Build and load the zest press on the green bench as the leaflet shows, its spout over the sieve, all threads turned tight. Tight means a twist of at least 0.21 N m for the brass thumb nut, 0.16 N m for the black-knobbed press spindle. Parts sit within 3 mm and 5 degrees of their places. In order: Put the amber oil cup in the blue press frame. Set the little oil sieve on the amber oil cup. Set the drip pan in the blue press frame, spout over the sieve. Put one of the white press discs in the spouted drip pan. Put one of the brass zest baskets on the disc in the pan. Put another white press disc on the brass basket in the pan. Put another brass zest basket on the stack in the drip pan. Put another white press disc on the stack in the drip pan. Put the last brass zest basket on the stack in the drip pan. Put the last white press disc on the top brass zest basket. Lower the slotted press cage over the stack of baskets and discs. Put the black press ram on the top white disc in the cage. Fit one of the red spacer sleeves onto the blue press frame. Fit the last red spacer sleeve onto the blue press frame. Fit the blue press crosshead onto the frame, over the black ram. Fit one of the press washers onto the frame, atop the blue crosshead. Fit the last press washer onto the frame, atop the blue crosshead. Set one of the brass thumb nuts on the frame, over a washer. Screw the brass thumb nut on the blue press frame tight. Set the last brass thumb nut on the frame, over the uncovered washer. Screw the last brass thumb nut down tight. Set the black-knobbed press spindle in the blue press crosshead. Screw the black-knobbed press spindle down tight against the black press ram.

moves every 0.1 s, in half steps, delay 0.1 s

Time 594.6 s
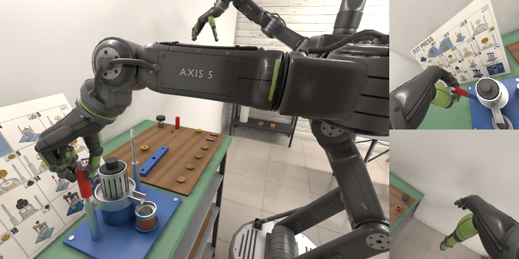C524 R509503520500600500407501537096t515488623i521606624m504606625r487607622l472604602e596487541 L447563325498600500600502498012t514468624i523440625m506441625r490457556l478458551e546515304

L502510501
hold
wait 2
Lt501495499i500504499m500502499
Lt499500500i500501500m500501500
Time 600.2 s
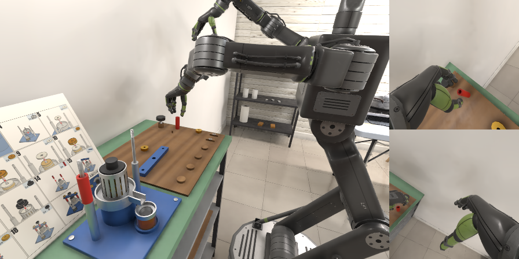C524 R510503520500600500407501537096t515488623i521606624m504606625r487607622l472604602e596487541 L479583476499600499575500434042t515481624i524425626m506424626r490460566l479461560e509514386

hold
L502504497t500494500i500505500m500506500
L500514496
L500522496501500498500t500494500i500506500m500506500
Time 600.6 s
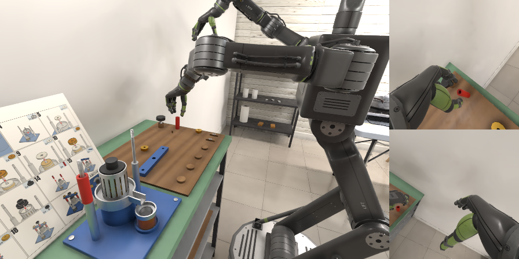C524 R510503521500600500407501537096t515488623i521606624m504606625r487607622l472604602e596487541 L479584476499600499575500434040t515480624i524426626m506426626r490460566l479461560e509514387

L502526497t500495500i500506500m500506500
L502524497t500496500i500506500m500506500
L502520497t500496500i500506500m500506500
L502514497t500496500i500506500m500506500
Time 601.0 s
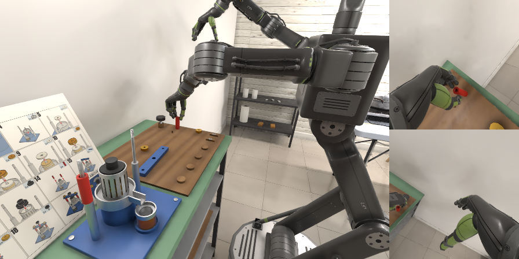C524 R510503521500600500407501537096t515488623i521606624m504606625r487607622l472604602e596487541 L479589476500600500575500434024t515473624i524434626m506434626r490460566l479461560e509517387

Lt500495500i500506500m500506500
Lt500495500i500506500m500506500
Lt500499500i500506500m500503500
Lt500496499i499502499m500502499
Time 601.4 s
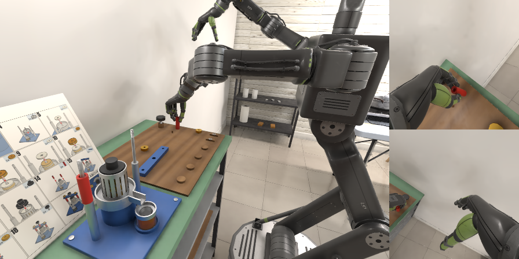C524 R510503521500600500407501537096t515488623i521606624m504606625r487607622l472604602e596487541 L479591476500600500575500434014t515470625i524440626m506440626r490460566l479461560e509519387

Lt501490497i499504498m500504497r500500498l500500498
Lt501484495i498505497m500506496r500500497l501500497
Lt501484495i499507498m499507497
Lr500500497l501499497
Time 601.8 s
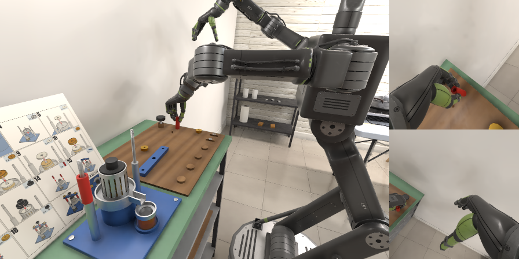C524 R510503521500600500407501537096t515488623i521606624m504606625r487607622l472604602e596487541 L479591476500600500575500434012t515468624i524441625m507441625r490460564l479461557e509519387

Li499508497r500500497
Lm500508497r500500497l500500498
Lr500500497l500500498
hold
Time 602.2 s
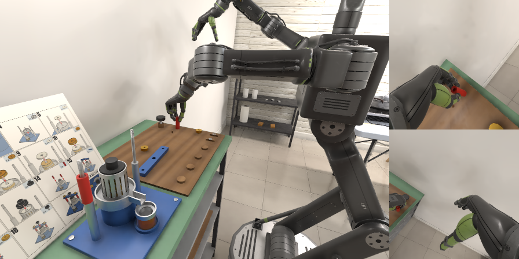C524 R510503521500600500407501537096t515488623i521606624m504606625r487607622l472604602e596487541 L479591476500600500575500434011t515468624i524441625m506442625r490460561l479460555e509519387

L499498495m500507497r500499497l500499498
L500498493
hold
Lr499499498l500499499
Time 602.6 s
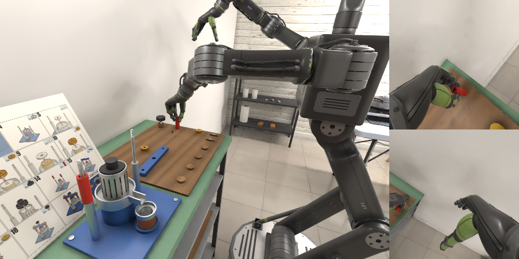C524 R510503521500600500407501537096t515488623i521606624m504606625r487607622l472604602e596487541 L479591475500600500575500434012t515468624i524441625m506442626r490459558l479460552e509519386

hold
L501494498
L502476497
Re497500498 L502454492e499472495
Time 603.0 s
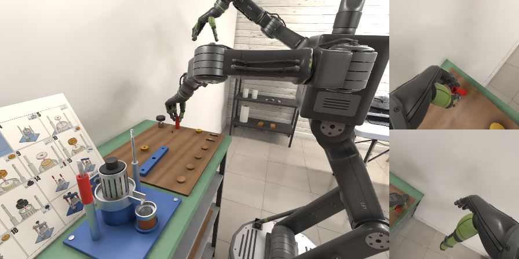C524 R510503521500600500407501537096t515488623i521606624m504606625r487607622l472604602e596487541 L479591475500600500575500434012t515468624i524441625m506442626r490458556l478459551e509519386

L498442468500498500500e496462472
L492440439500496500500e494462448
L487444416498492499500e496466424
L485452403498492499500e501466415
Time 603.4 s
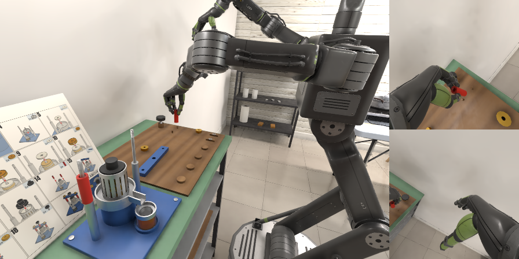C524 R510503521500600500407500537096t515488623i521606624m504606625r487607622l472604602e596487541 L477577464500600499577500436012t515468624i524441625m506442626r490458556l478459551e508509375

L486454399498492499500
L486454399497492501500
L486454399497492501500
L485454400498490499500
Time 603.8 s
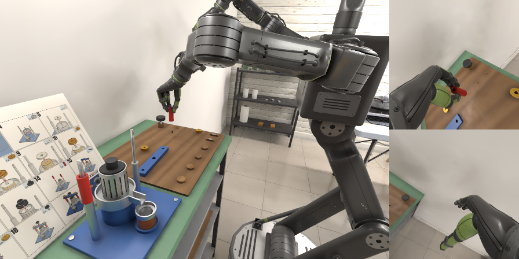C524 R510503520500600500407501537096t515488623i521606624m504606625r487607622l472604602e596487541 L474568442499600498581500441011t515468624i524441625m506442626r490458556l478459551e511504355

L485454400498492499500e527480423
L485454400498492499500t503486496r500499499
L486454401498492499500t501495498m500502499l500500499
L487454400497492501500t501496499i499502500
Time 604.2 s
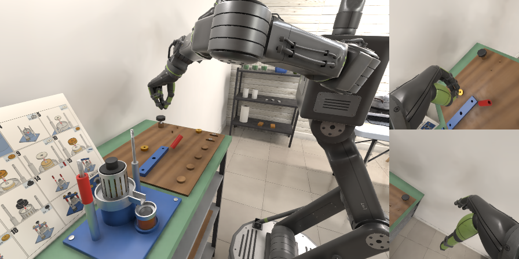C524 R510503520500600500407501537096t515488623i521606624m504606625r487607622l472604602e596487541 L470558421500600498585499447000t516457621i523447623m506448623r490458556l478459551e518501337

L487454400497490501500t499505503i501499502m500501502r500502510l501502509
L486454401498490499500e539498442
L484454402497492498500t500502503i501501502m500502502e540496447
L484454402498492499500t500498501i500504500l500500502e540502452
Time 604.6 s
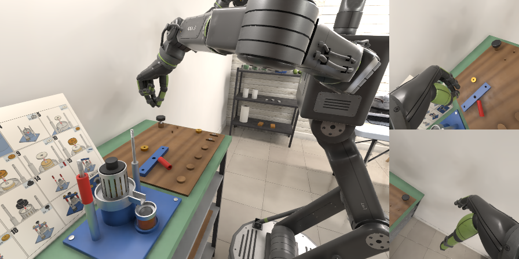C524 R510503520500600500407500536096t515488623i521606624m504606625r487607622l472604602e596487541 L467550401500600497588499452000t515461624i524446625m506448625r490460565l479461559e525501325

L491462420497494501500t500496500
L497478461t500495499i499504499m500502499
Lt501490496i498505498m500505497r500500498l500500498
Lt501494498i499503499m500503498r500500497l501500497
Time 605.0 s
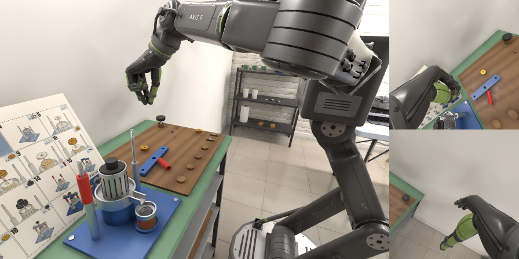C524 R510503520500600500407500537096t515488623i521606624m504606625r487607622l472604602e596487541 L465544388500600496589498455000t515458624i524450625m506450625r490460565l479461559e532502317

L502498501500500500500t500496499m500502499r500500497
Lt500497499i500501500
Lt500505501i501491502m499505495
L504496500t500520503i500473504m498512480
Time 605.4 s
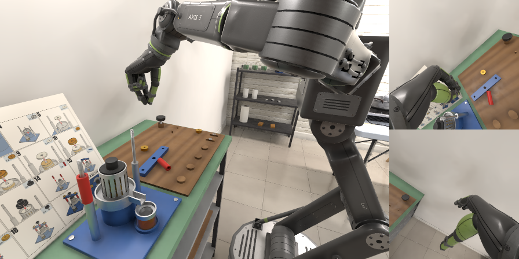C524 R510503520501600500407501537096t515488623i521606624m504606625r487607622l472604602e596487541 L465544388500600496589498455000t515459624i524449626m507450625r490460563l479461557e532502317

Lt499534503i496458502m498512464r500500502l500500501
Lt499543499i492458497m500504461l500500502
Lt501532497i493472495m502496473r500500502
Lt501521496i495485496r500500502l500500502
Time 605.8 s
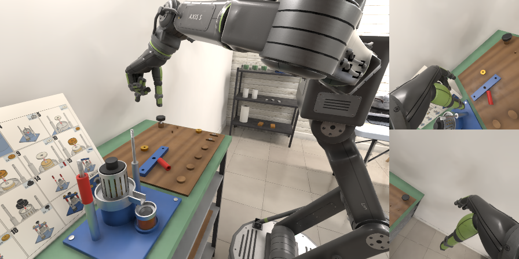C524 R510503520500600500407500537096t515488623i521606624m504606625r487607622l472604602e596487541 L465544388500600496589498455050t514498627i519404627m505461584r490460564l479461558e532502317

Ll500500501
Lm500498497
L504504500502496501500t500490501i499508501
L506518501508486502500t499485501i499512501
